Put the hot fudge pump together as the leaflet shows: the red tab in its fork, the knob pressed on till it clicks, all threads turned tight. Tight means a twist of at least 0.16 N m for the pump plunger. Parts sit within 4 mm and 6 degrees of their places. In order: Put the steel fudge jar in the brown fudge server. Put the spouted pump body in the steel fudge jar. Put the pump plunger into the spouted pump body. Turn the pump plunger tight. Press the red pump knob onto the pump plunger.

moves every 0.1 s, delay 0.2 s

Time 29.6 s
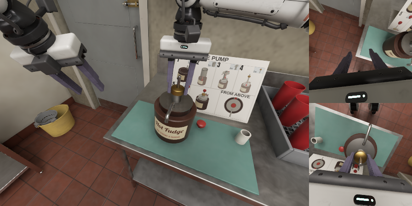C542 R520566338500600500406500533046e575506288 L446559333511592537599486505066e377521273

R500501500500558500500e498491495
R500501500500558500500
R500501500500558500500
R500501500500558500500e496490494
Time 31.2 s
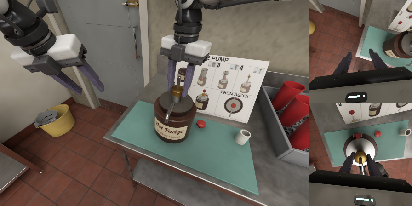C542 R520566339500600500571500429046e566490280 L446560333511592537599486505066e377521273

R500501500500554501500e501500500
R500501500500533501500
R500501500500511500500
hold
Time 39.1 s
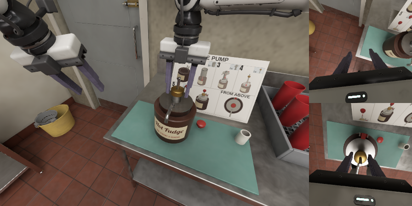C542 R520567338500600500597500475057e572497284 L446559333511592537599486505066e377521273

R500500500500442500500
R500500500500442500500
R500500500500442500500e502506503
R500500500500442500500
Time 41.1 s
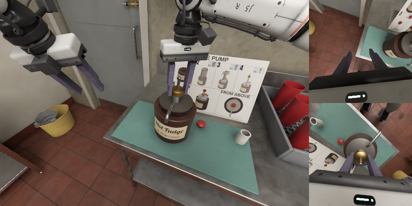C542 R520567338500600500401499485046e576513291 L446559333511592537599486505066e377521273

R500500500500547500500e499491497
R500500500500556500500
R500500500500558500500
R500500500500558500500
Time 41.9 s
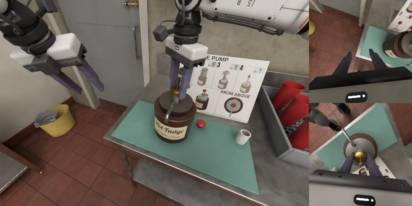C542 R520567339500600500467500594046e576508289 L446559333511592537599486505066e377521273

R500500500500558500500
R500500500500558501500e497491496
R500500500500558501500
R500500500500558500500
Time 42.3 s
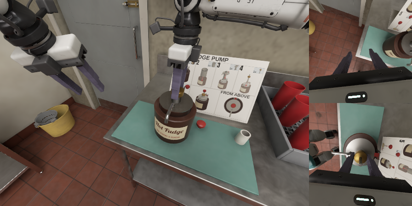C542 R520567338500600500562500578046e575504287 L446560333511592537599486505066e377521273

R500500500500558500500
R500500500500558500500
R500500500500558500500e495488494
R500500500500558501500
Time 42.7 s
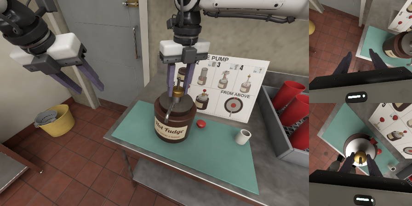C542 R520567338500600500599500512046e573501286 L446559333511592537599486505066e377521273

R500500500500558501500
R500500500500558500500
R500500500500558500500
R500500500500558500500e492488493
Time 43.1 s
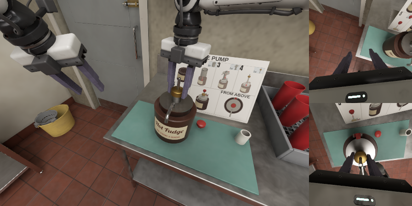C542 R520568338500600500571500430046e571496284 L446559333511592537599486505066e377521273

R500500500500554500500
R500500500500533500500
R500500500500511500500
hold
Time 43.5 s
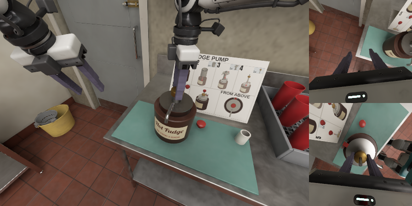C542 R520568338500600500497500400046e568492281 L446560333511592537599486505066e377521273

hold
R500500500500500500510
hold
hold
hold
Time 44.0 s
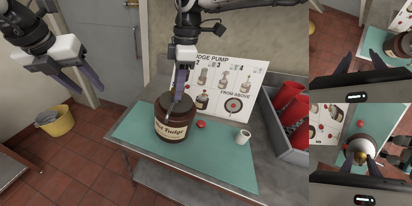C542 R520568338500600500493500400047e567492281 L446560333511592537599486505066e377521273

R500500500500496500500
R500500500500477500500
R500500500500456500500
R500500500500447500500
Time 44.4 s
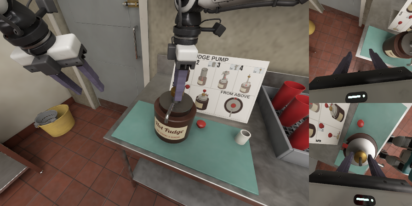C542 R520568338500600500501500400056e567492281 L446560333511592537599486505066e377521273

R500500500500446500500
R500500500500446500500
R500500500501446500500
R500500500501446500500e505507503
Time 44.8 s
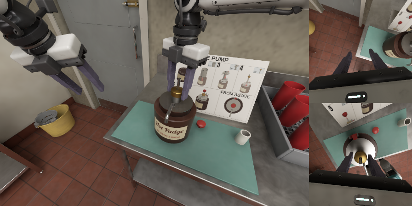C542 R520568338500600499579499439056e571497284 L446560333511592537599486505066e377521273

R500501500500446500500
R500500500500446500500
R500500500500446500500
R500500500500445500500e502507504
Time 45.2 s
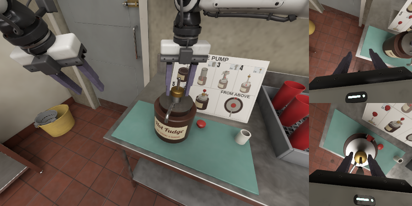C542 R520568338500600500600500507056e573500285 L446559333511592537599486505066e377521273

R500500500500445500500
R500500500500446500500
R500501500500446500500
R500500500500446500500
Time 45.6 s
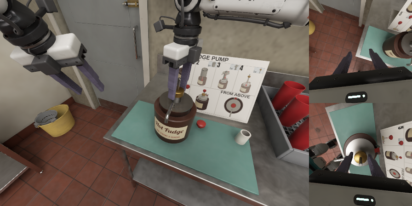C542 R520568338500600500560500580056e575504287 L446559333511592537599486505066e377521273

R500500500500446500500
R500500500500446499500e499504502
R500500500500446500500
R500500500500446500500
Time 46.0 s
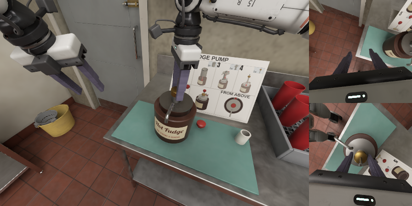C542 R520568338500600500481500598056e576508289 L446559333511592537599486505066e377521273

R501501500500446500500
R500500500500445500500
R500500500500449500483
R500500500500469499500
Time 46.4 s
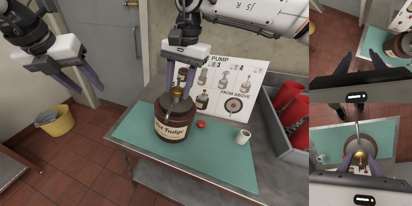C542 R520568338500600500414500552056e576511290 L446559333511592537599486505066e377521273

hold
R500500500500499500500
R500500500500504500500
R500500500500523500500e499494498
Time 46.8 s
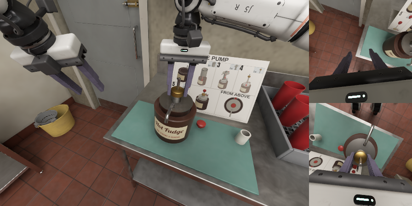C542 R520568338500600500401500516046e576512291 L446559333511592537599486505066e377521273

R500500500500544500492
R500500500500553500500
R500500500500554500500
R500500500500555500500
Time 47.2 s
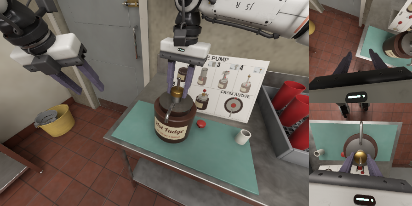C542 R520568338500600500418500558046e576510290 L446559333511592537599486505066e377521273

R500500500500555500500e498491497
R500500500500554500500
R500500500500554500500
R500500500500554500500
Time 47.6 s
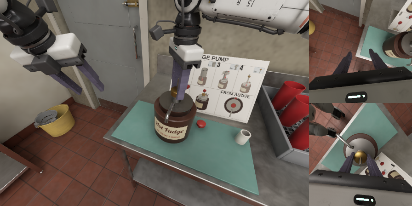C542 R520568338500600500489500599046e576508289 L446559333511592537599486505066e377521273

R500500500500554500500
R500500500500555500500e497490496
R500500500500555500500
R500500500500554500500
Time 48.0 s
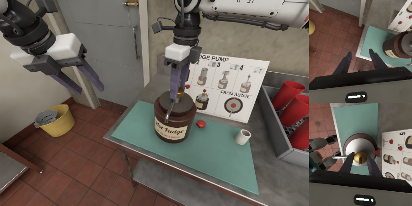C542 R520568339500600500566500575046e575505288 L446559333511592537599486505066e377521273

R500500500500554500500
R500500500500554500500
R500500500500554500500e495489494
R500500500500555500500
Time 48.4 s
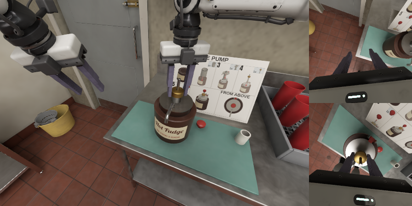C542 R520568339500600500600500500046e573501286 L446560333511592537599486505066e377521273

R500500500500555500500
R500500500500554500500
R500500500500554500500
R500500499500555500500
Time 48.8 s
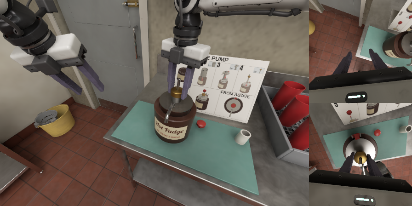C542 R520568339500600500567500426046e571497284 L446559333511592537599486505066e377521273

R501500499500552500500
R501500500500532500500
R501500500500512500500
hold
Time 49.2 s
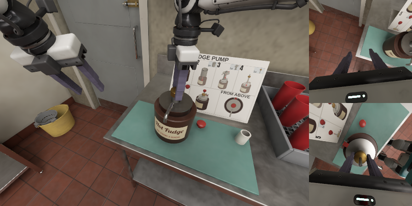C542 R520568338500600500498500400047e568493282 L446559333511592537599486505066e377521273

hold
R501500500500502500510
hold
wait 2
R500500500
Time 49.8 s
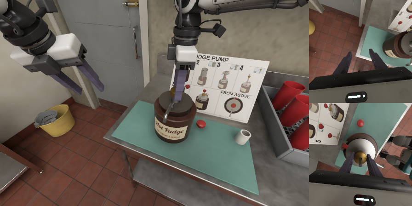C542 R520568338500600500494500400046e568493282 L446559333511592537599486505066e377521273

hold
R499498500e497497498
R500488500
R501478499500498500512
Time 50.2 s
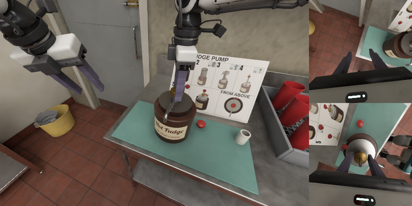C542 R520568338500600500492500400056e568492282 L446559333511592537599486505066e377521273

R506478500501491501500
R513484500502483502500
R522498500503473503500
R528509500504465504500
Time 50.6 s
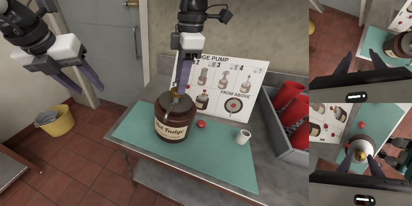C542 R522560339499600501502501400056e569490280 L446559333511592537599486505066e377521273

R530516500505462504500
R531517500506461504500
R531517500507461503500
R531517500507461503500
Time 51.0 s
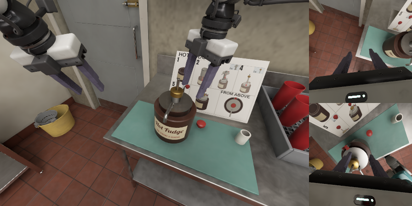C542 R534564338491599505553509415068e585493277 L446559333511592537599486505066e377521273

R530517500508461502500e535519488
R530518500510461502500e532519486
R527519500511461501500
R523521500511462501500
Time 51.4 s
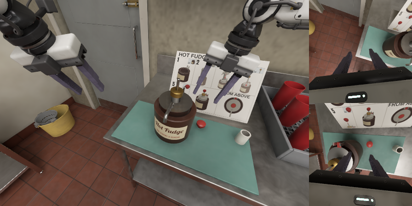C542 R549573339481598510593521470068e606504271 L446559333511592537599486505066e377521273

R518524500512462500500
R514527501513462500500
R510529501514462500500
R506532500515463499500
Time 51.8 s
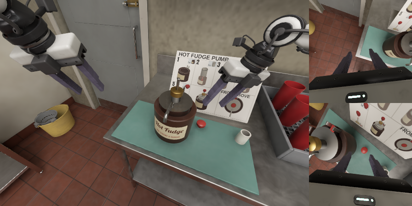C542 R558583339473595515593522531068e617515266 L446559333511592537599486505066e377521273

R503533501515464498500e510520494
R500532501515466498500e507517496
R499526501512473499500
R499519500509481499500
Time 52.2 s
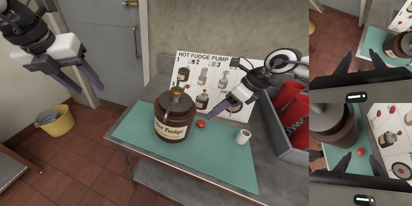C542 R559598339465592519562507578068e622525263 L446559333511592537599486505066e377521273

R500510500505490499500
hold
hold
R496509502
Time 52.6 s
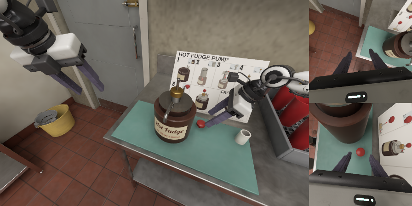C542 R559603339463591520546500589068e623528263 L446559333511592537599486505066e377521273

R492518504
R491522505
R491521505
R492519505
